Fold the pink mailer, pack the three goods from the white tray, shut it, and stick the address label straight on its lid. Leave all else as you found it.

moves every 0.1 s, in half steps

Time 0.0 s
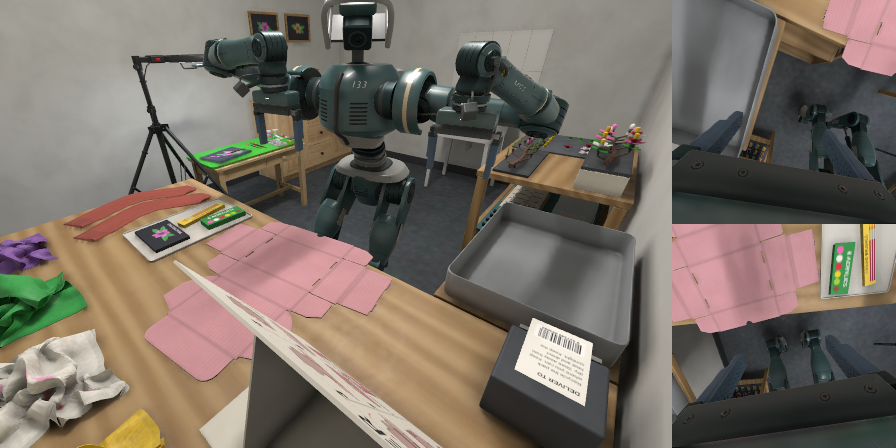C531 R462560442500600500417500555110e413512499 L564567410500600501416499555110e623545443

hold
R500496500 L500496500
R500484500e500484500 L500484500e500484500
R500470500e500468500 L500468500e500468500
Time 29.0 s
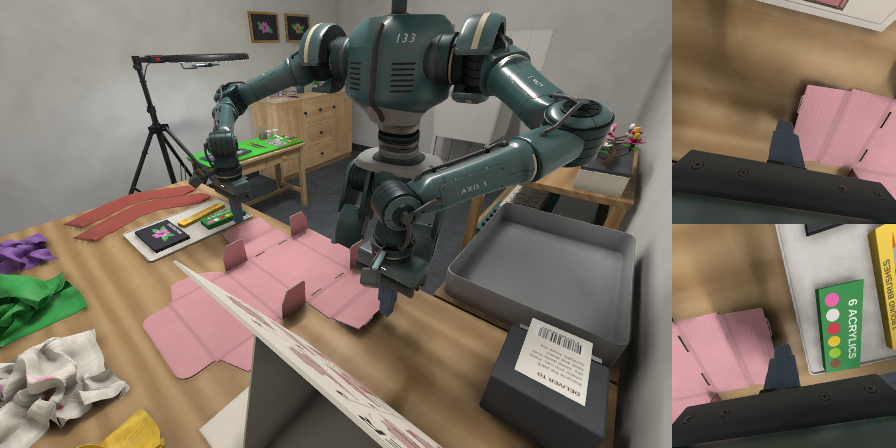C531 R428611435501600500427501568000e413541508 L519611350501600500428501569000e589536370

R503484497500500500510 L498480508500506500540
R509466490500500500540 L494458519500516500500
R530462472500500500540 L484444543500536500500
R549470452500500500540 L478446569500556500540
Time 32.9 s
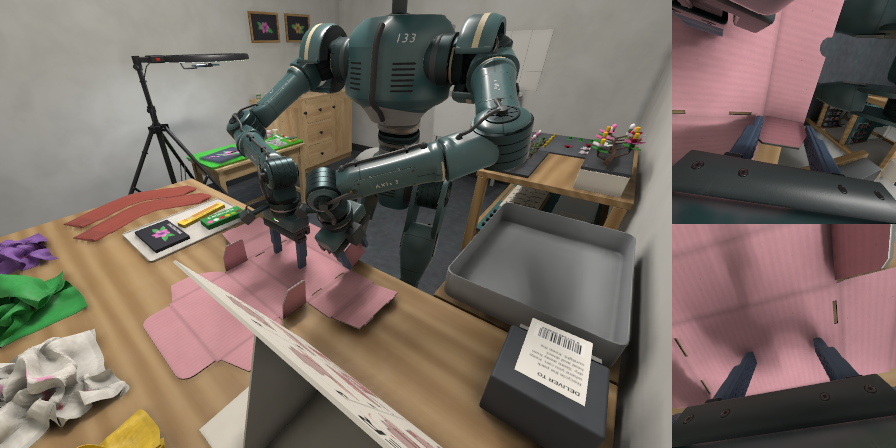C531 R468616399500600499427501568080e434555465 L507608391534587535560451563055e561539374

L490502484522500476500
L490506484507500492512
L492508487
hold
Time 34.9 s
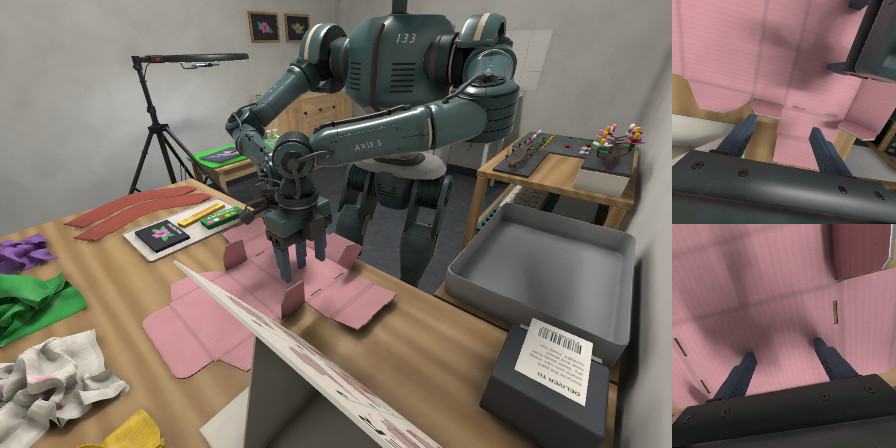C531 R468616398500600499427501569080e433554465 L480595361501600500569500573074e553528374

L467510464
L488514486
L499514497
hold
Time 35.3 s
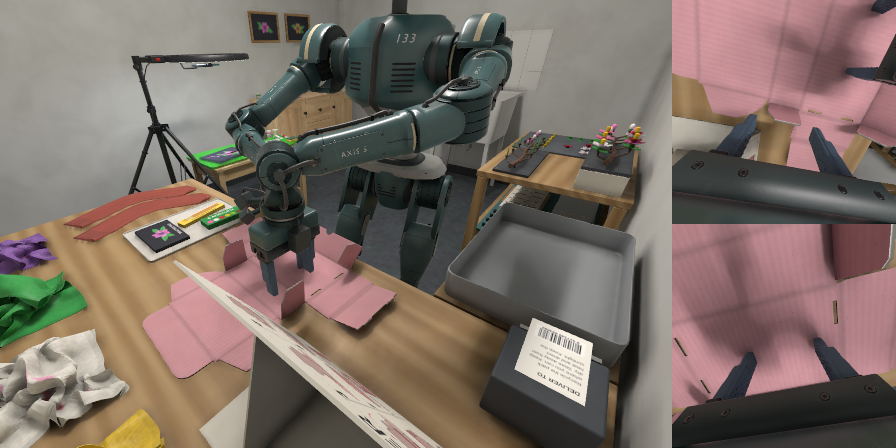C531 R468616398500600499427501569080e433554465 L476597357501600500569500573074e547529377

L499502497
hold
L499504497
L498530499
L496560501500502500500
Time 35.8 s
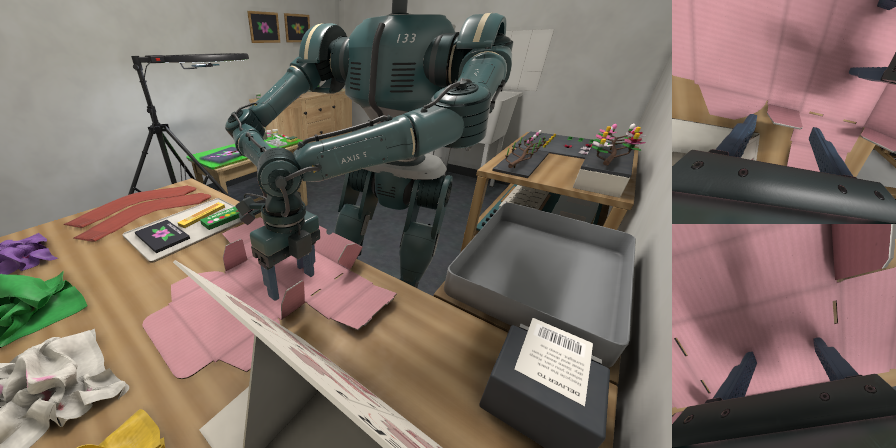C531 R468616398500600499427501569080e433554465 L476601357501600499569500572074e547530377

L496570501e482530517
L498562499500500500475e484524516
L498538499
hold
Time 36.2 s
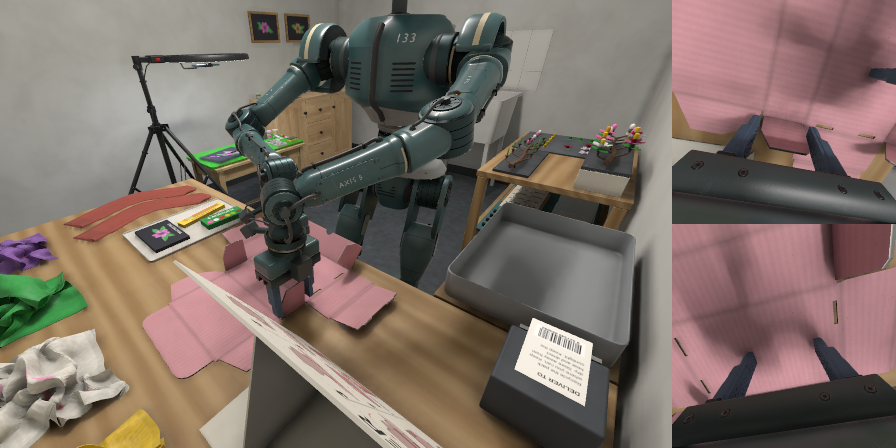C531 R468616398500600499427501569080e433554465 L475612357501600499569500572060e544536381

hold
L501502498
hold
L501502498500500500500
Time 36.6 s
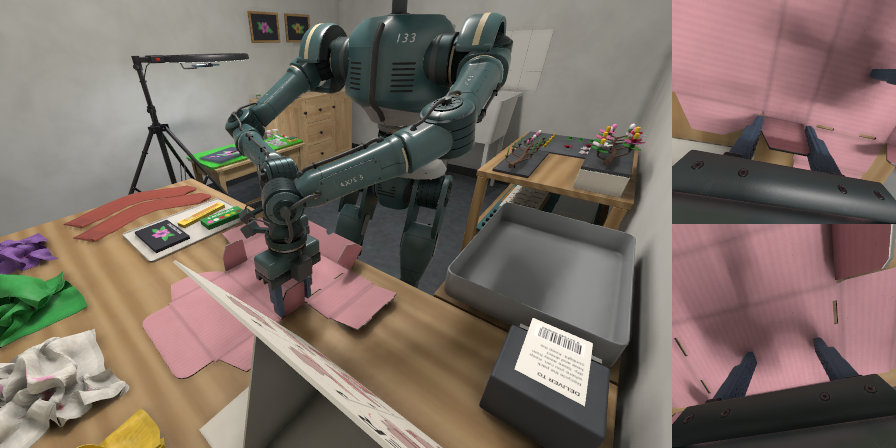C531 R468616398500600499427501569080e433554465 L475612357500600499569501572055e544536380

L502498501489500509500
L505494504477500520500
L506492506470500528500
L508492509466500533500
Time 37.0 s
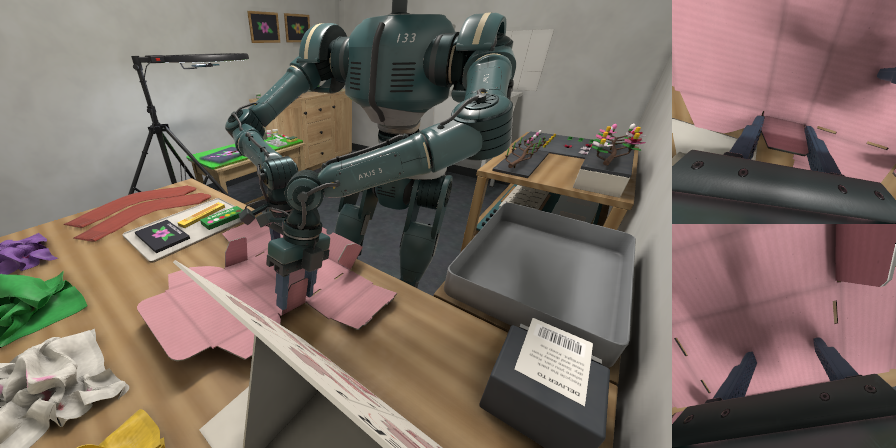C531 R468616398500600499427501568080e433554465 L476610358483596479567527569055e555534374

L508490513463500539500
L510492516463502539500
L510494516468502534500
L509500518483502520500
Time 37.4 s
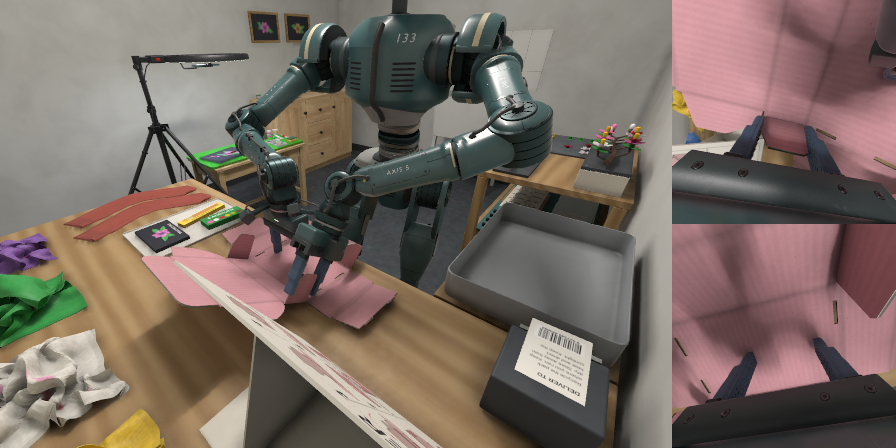C531 R468616399500600499427501568080e433554465 L478608360460581456556559558055e569537371

L508506515496502505512
hold
hold
hold
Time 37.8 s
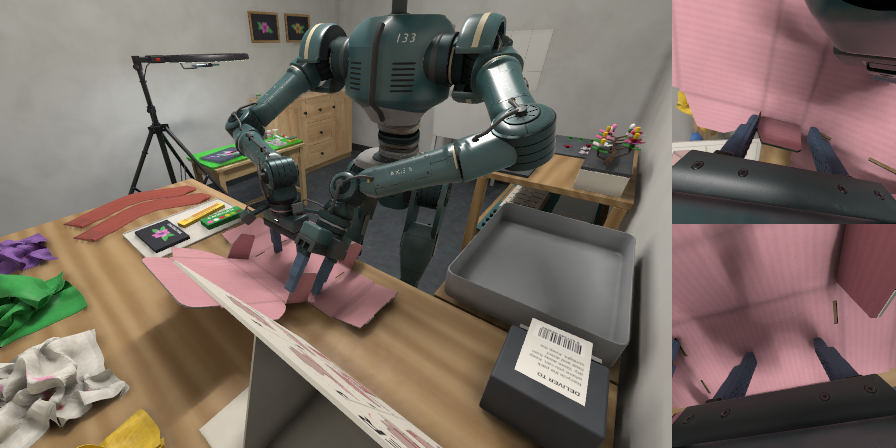C531 R468616399500600499426501568080e433554465 L479608361457578455554562556068e571538371

L505500506507500492500
L519490519527500473500e496494499
L534478532546500454506e485492500
L542476539560500442500e464480501
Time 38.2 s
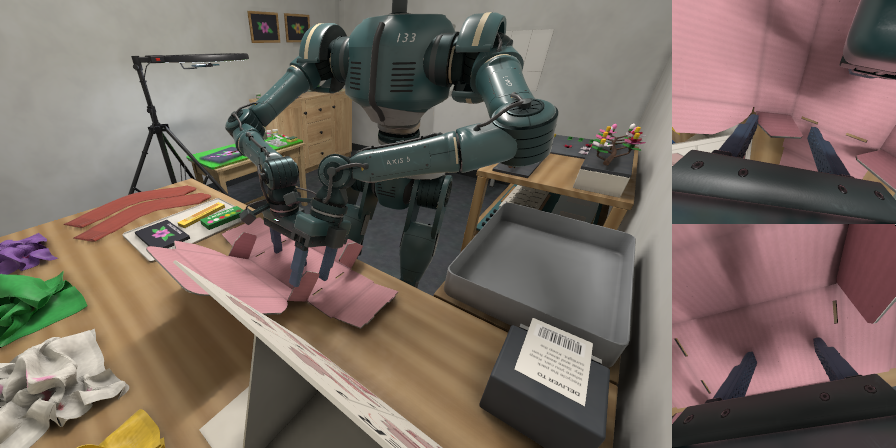C531 R468616399500600499426501567080e433554465 L483604365478594474565534568076e570536371

L541476542566500437514
L537478543559502445500
L535484542545502458513
L537494541529502474500
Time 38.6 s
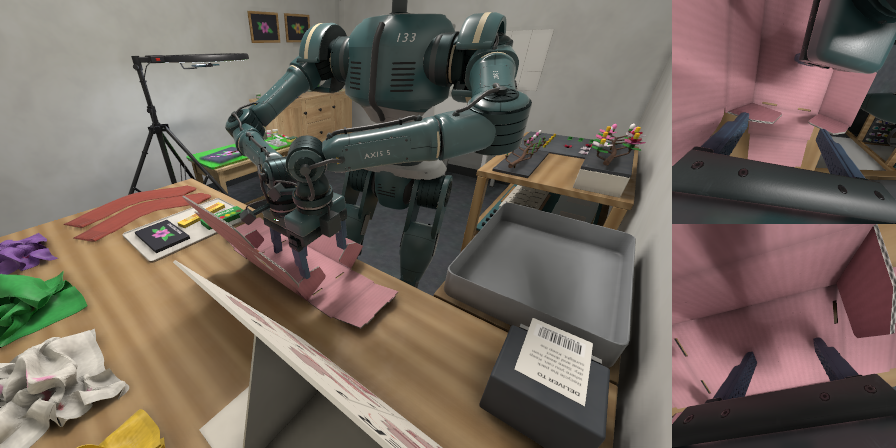C531 R468616399500600499426501567080e433554465 L490598372510599508568487572094e559532372

L536504539514500488516
L531512535
L527518527500500500500
L517520518494502506500
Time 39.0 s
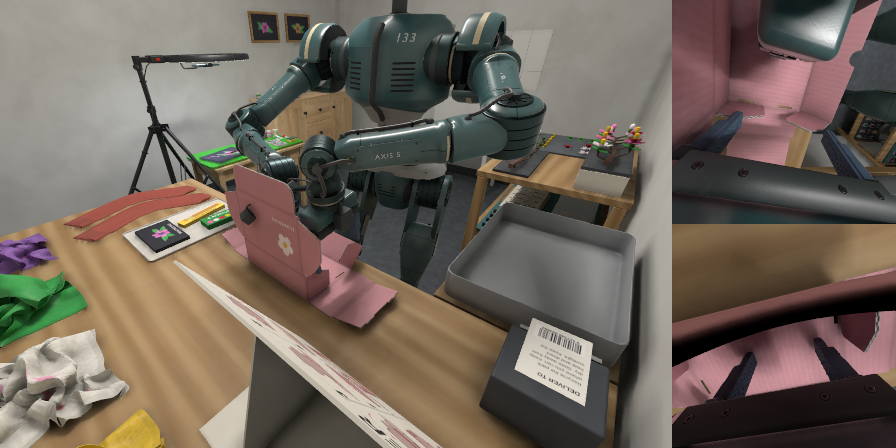C531 R468616399500600499426501567080e433554465 L497599380511599511568484571110e565533371

L508520509488502511500
L503520505488500511500
L499518502491500510500
L494516494497500503500
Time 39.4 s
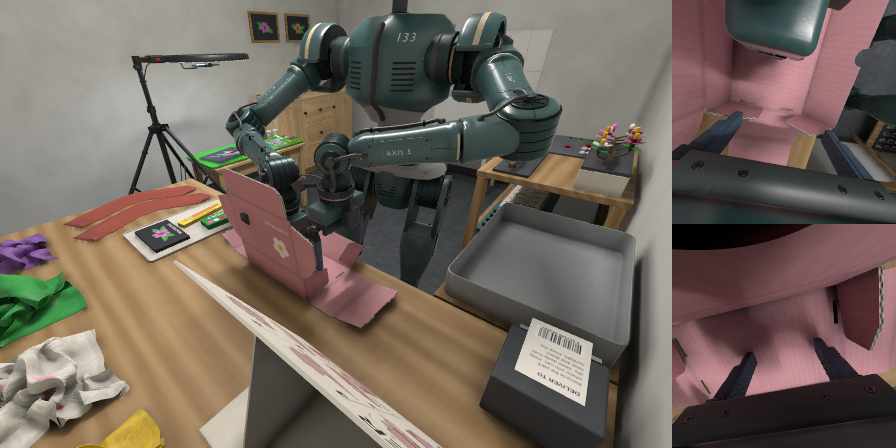C531 R468616399500600499426501567080e434554465 L497600381503600502570497572110e570534371

L490518486503500497491
L486520483506500494500
L488522484506500494479
L488524484
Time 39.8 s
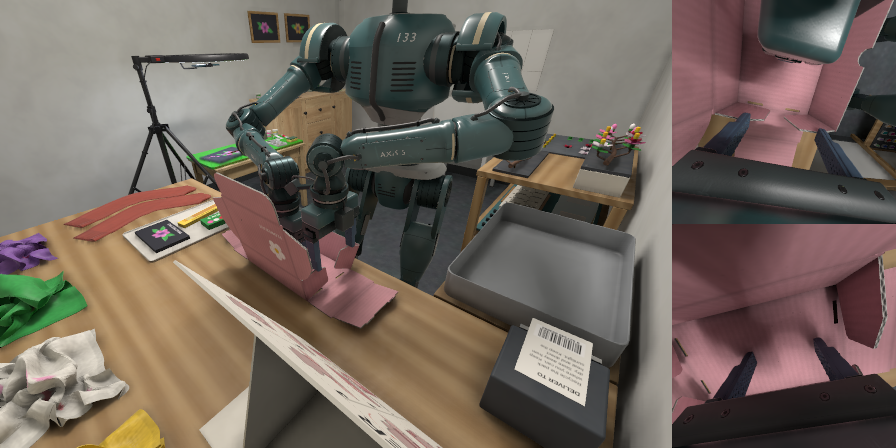C531 R468616399500600499426501567080e434554465 L495600378504600504569494572086e567534371

L490526486501500498481
L490526486497500503500e496502501
L491524489494500506479
L494524492
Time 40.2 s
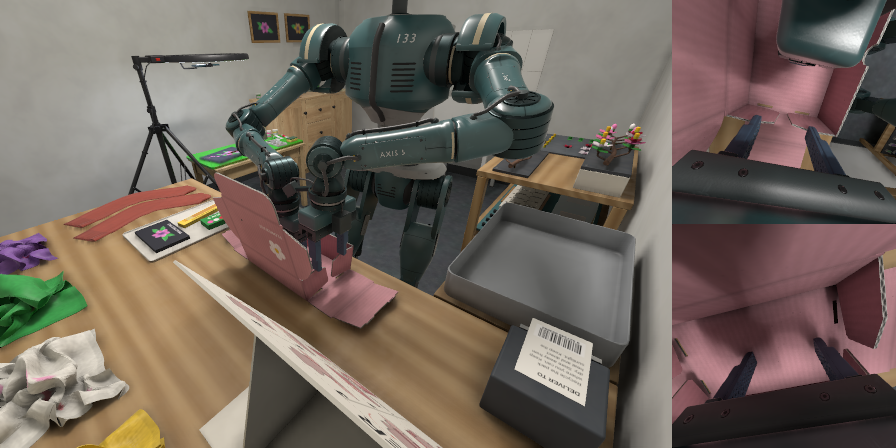C531 R468616399500600499426501567080e433554465 L492601376500600499570500572062e567533371

hold
L499518497501500498500
hold
hold
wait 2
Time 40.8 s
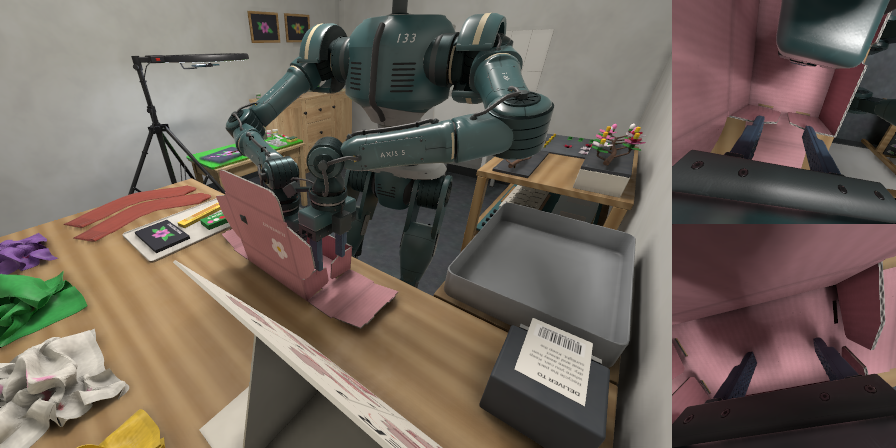C531 R468616399500600499426501567080e433554465 L492601376499600498570502572054e567533371

L501520498506500494500
L502522501509500492491
L501522498506500494500
hold
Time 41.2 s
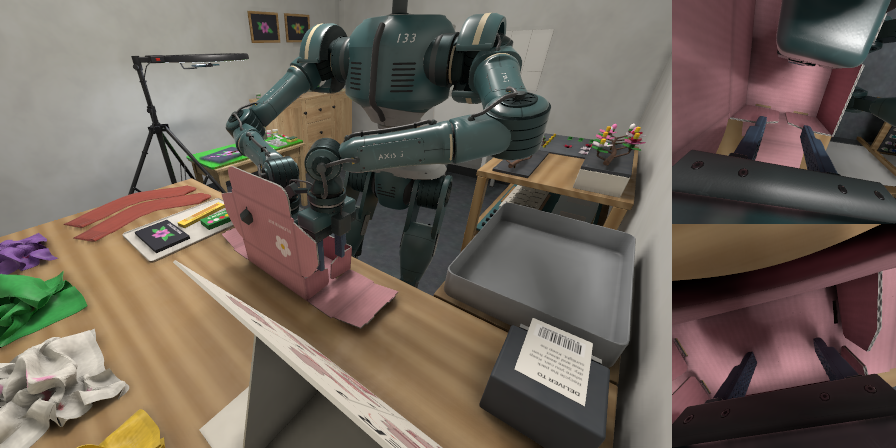C531 R468616399500600499426501567080e433554465 L493602376502600501570498572045e566534371

hold
hold
L499518496
L499520496
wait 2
R498502506501502498470
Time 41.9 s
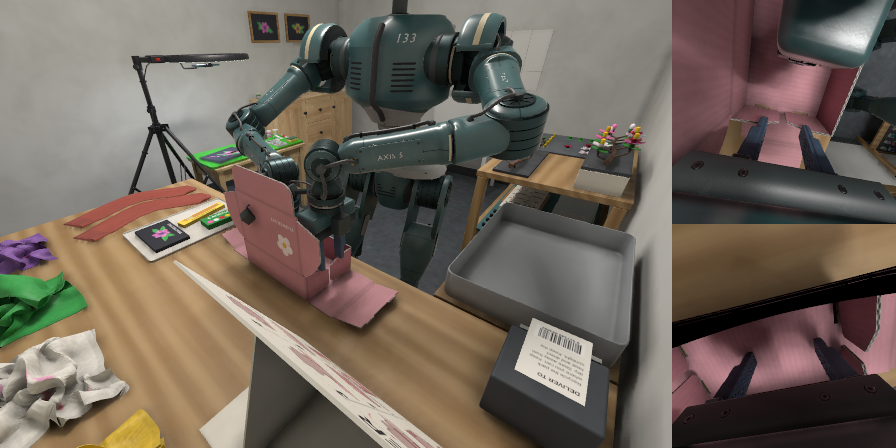C531 R468616399500600499426501568080e433554465 L493602376502600502570497572044e566534371

R496474505501500498460
R489434503501500498460
R479410506501500498460
R460426527500500500460
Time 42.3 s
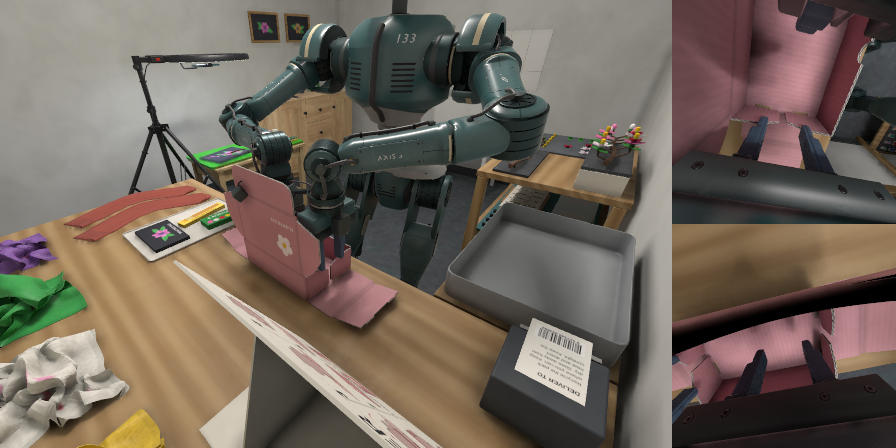C531 R465601401501600499426501567045e429549466 L493602376502600502570497572044e566534371

R436454549500500500460
R418480560501500498460e449476576
R411500564
R407510563
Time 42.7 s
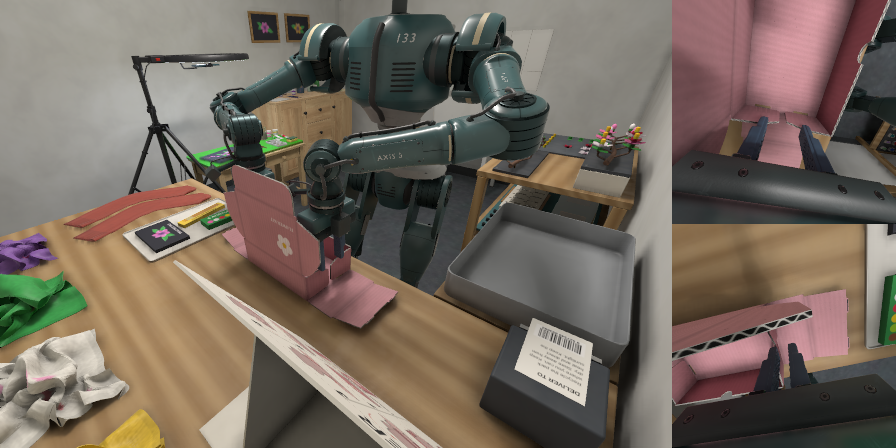C531 R450597413501600499426502567014e419544482 L493602376503600502570497572044e566534371

R407514561
R410520560502500501500
R414530554
R420550546
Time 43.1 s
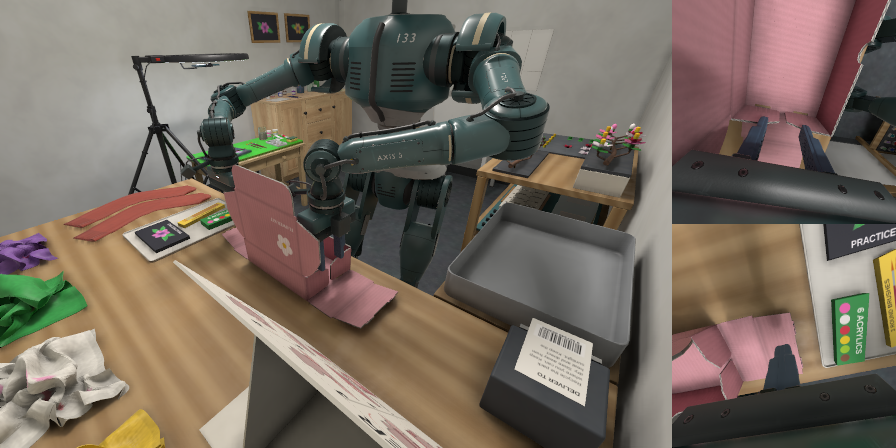C531 R428602427501600499426501567000e414541499 L493602376503600502570497572044e566534371

R434568536
R460568519
R484556505e504510499
R496534499
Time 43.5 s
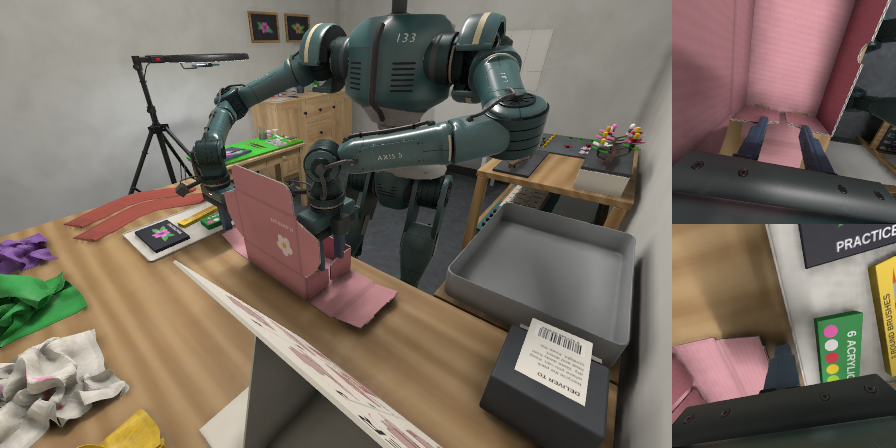C531 R421614431501600500426501567000e414543504 L493602376503600502570497572044e566534371

hold
hold
hold
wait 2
R497502495
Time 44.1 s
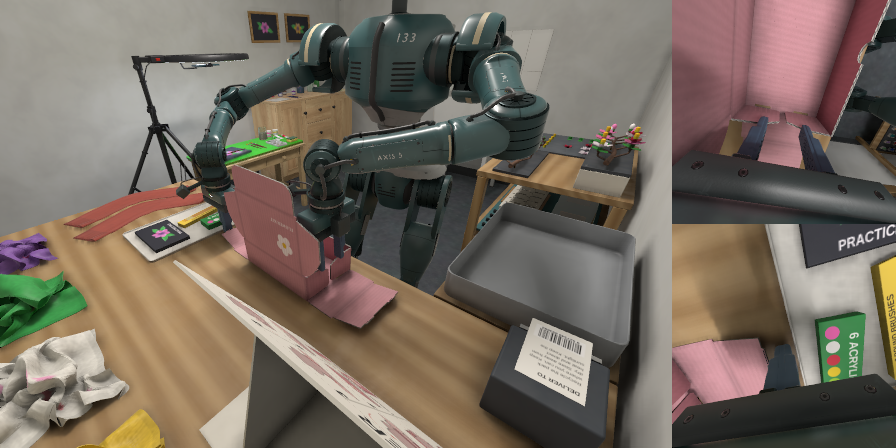C531 R420616431501600499426501567000e414544504 L493602376503600502570497572044e566533371

hold
hold
hold
R507504492
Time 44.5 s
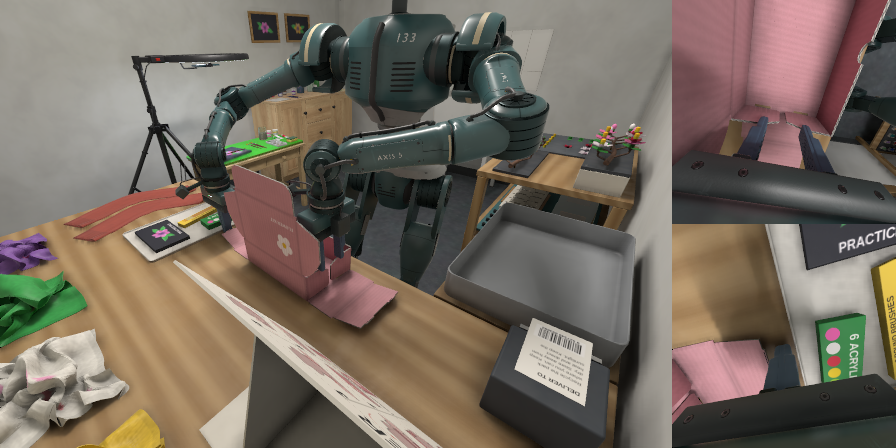C531 R420616431501600499426501567000e414544504 L493602376503600502570497572044e566533371

R512502487
R512494487495498494500
R511480487489498488500
R514464483483500480500
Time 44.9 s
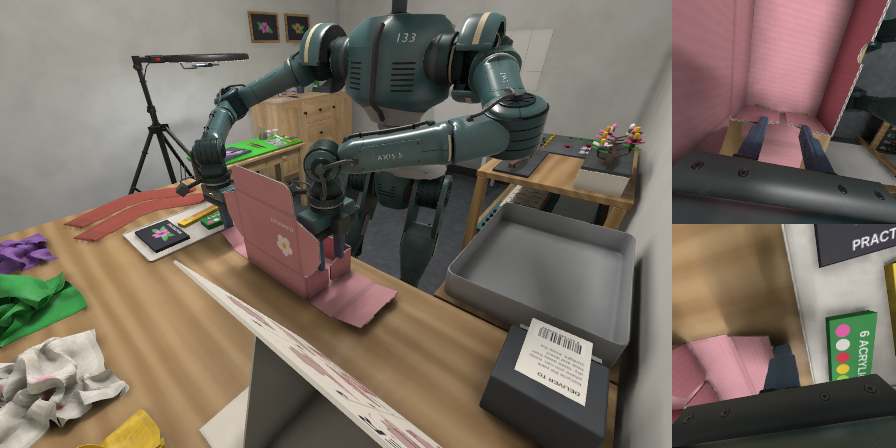C531 R423612428507600494426509567000e414544504 L493602376503600501570497572044e566533371

R519452479478500476500
R523450474475502488500
R524454472472506502500
R527456469475506511500
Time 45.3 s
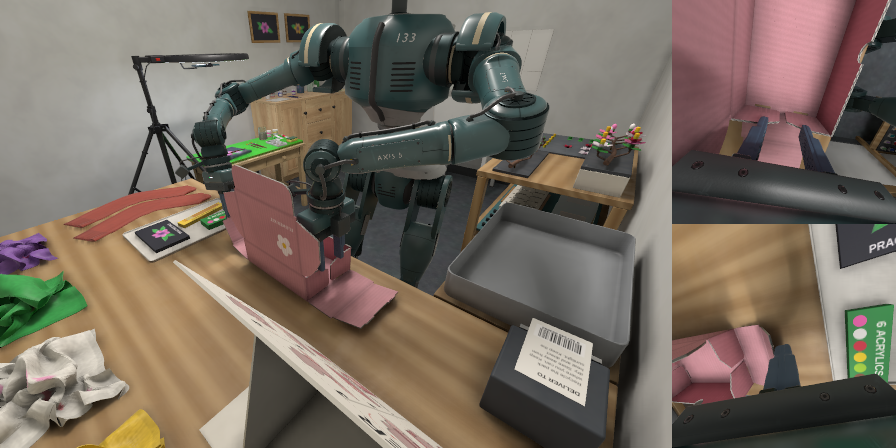C531 R428601423512596474429526565000e413541511 L493602376503600501570497572044e566533371

R530460463480506517500
R538462460483508522500
R544466455485508527500
R554474448488506532500
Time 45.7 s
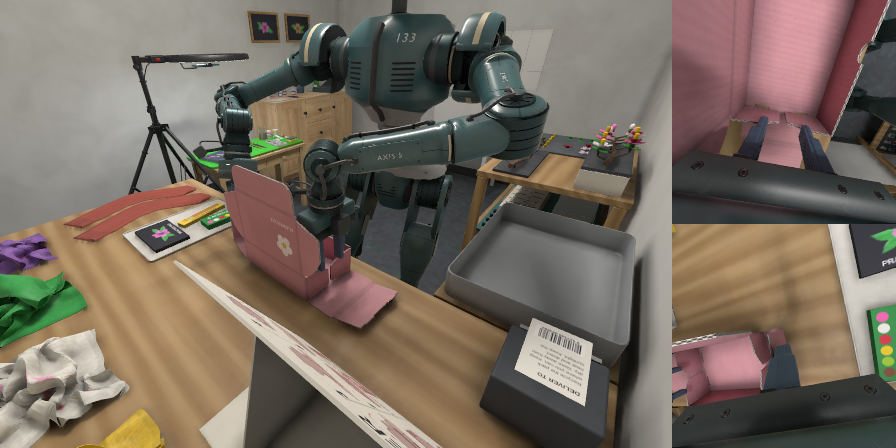C531 R437593415493592462428521566000e413542507 L493602376503600501570497572044e566533371

R560482442489506534500e515526412
R557492447491504535500 L501520498
R547498456492504537514
R531504474491502535500
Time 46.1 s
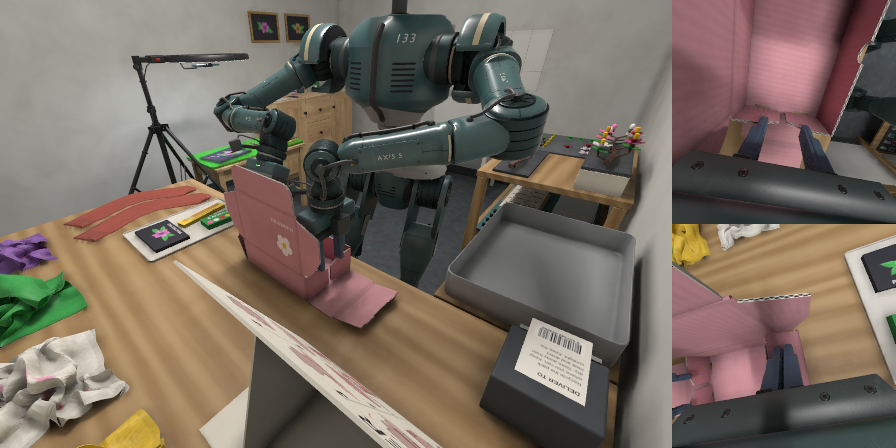C531 R449590405467583455426507567007e418548488 L492602376503600502570497572044e566534371

R514508490490500531525
R506516495494500519500
R506524494498500506521
R504532495
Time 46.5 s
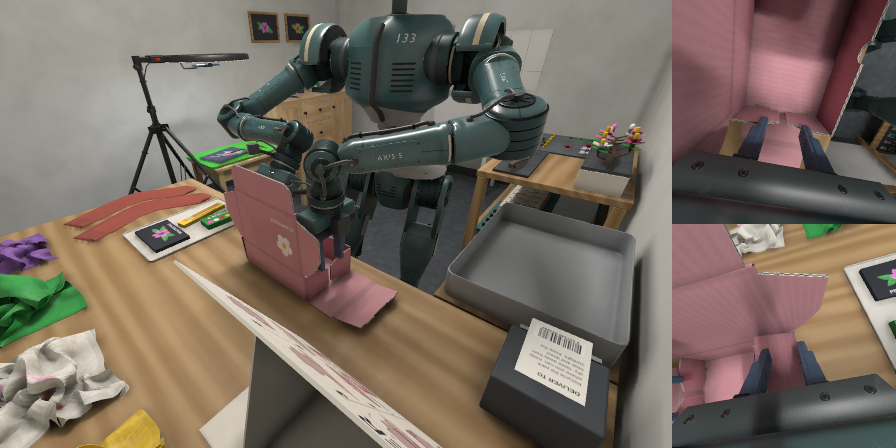C531 R451593403457576451426501567041e422552484 L492602376503600502570497572044e566534371

R501536498503500499519
R496544501
R492550504
R489552503e503510511
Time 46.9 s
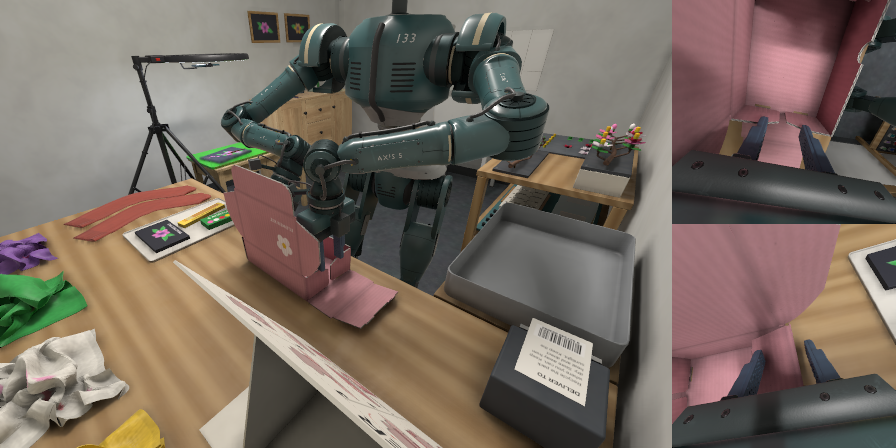C531 R450601404458577452426501567056e423555486 L492602376503600502570497572044e566534371

R490548499e502508507
R490544497e505510504
R490538497500500500488e505508504
R494526498
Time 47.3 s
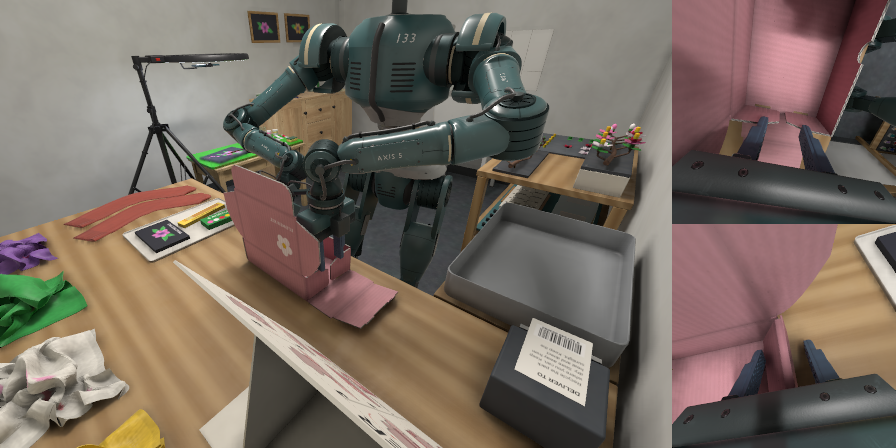C531 R449611404458577452426501567050e424557487 L492602376503600502570497572044e566534371

R496514499502500501476
R496506499
R494504500502500501479
R490504505
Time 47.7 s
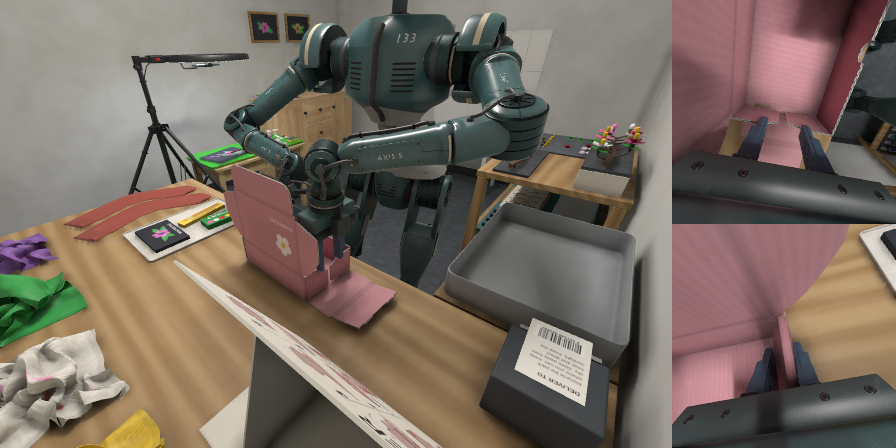C531 R449612403459577451425502566025e424557487 L492602376502600502570497572044e566534371

R487504507502502501490
R491506503503502503490
R491508503503502503490
hold
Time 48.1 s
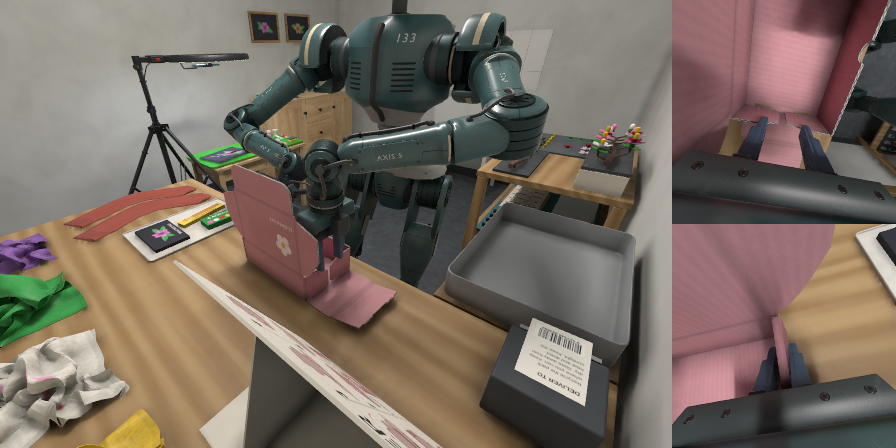C531 R448611404459577451426503567014e424557488 L492602376502600502570497572044e565534371

R494512500
R494520500506500506495
R493528502508500509500
R493534502510500507500
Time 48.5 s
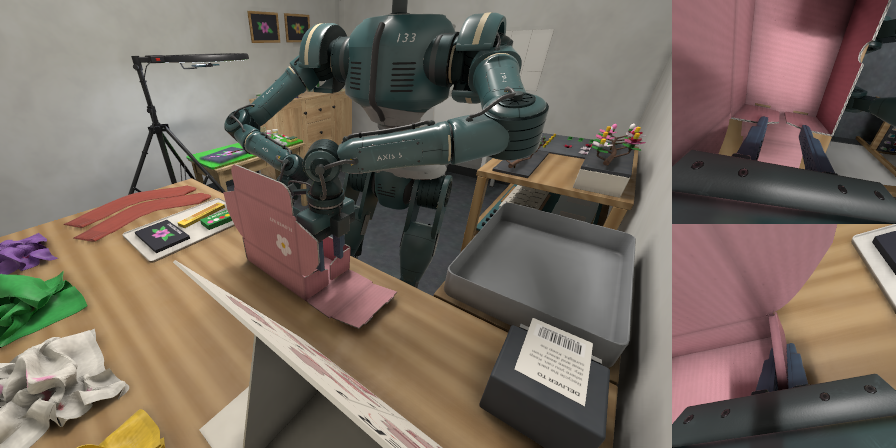C531 R448613404456576453426498567010e425558487 L492602376502600502570497572045e565534371

R493534502510500507504
R493534502508500507500
R495536503
R494534500
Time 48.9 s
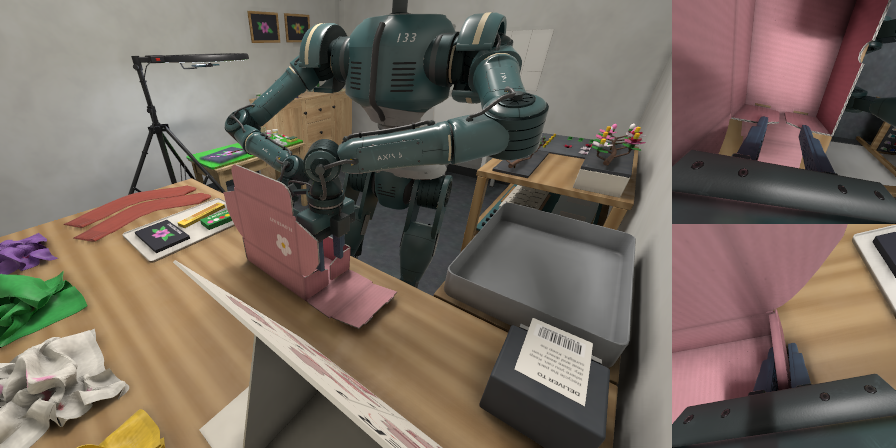C531 R448614405455578456425495566014e425558486 L492602376502600501570497572044e565534371

R494534498
hold
hold
R492536498
R492538498
